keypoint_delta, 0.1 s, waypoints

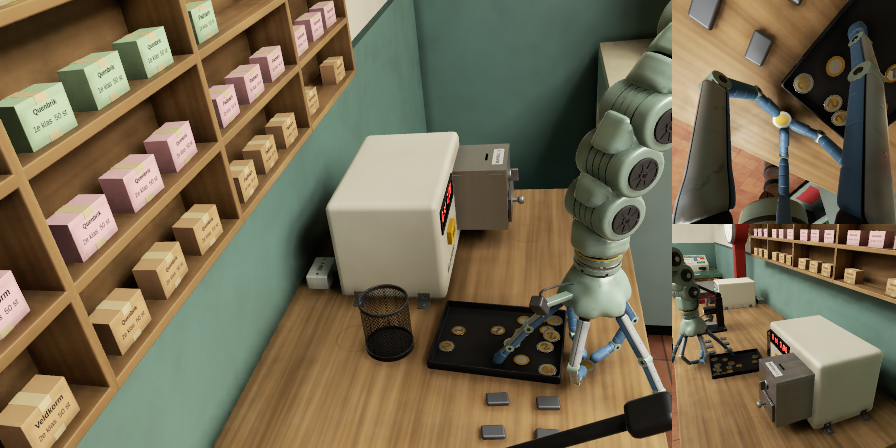R 256 718 726, -5 100 3, 55 0 83, 20, tips 0 -18 166, 119 -39 181, 8 11 165, -9 13 165, -119 -39 181. Camera 717, -8 49 87, 99 16 0

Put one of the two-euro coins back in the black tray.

R500478500509500513492500488t500505498i492502504m498497498r502496497l508503505
